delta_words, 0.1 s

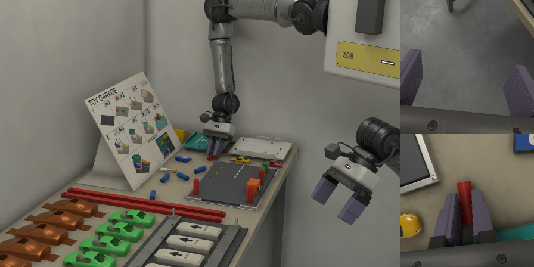R 58 703 1929, -23 87 -44, -89 0 46, 14. L 292 543 1170, -53 82 -21, -36 0 93, 94. Base. Camera 724, 1 31 95, 100 -2 0

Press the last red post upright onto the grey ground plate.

R up 8 close 14 B500500500
